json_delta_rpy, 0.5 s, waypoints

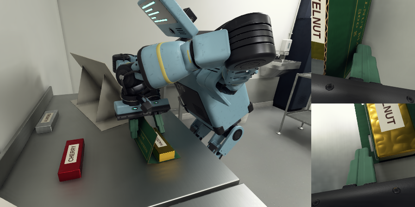R 351 234 17, -1 68 -73, 100 0 -1, 0. L 467 261 43, 0 -1 -100, 100 0 0, 0. Base. Camera 596 773 371, -35 -86 -38, -93 37 1

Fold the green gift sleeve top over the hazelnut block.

{"right": {"position": {"x": 0.7, "y": 0.2, "z": -3.8}, "rotation": {"roll": -0.9, "pitch": 0.1, "yaw": 0.3}}, "left": {"position": {"x": -27.9, "y": 0.4, "z": 14.0}, "rotation": {"roll": 0.1, "pitch": 0.2, "yaw": 0.0}}, "base": {"forward": -0.1, "left": 0.1, "turn_left": 0.0}}
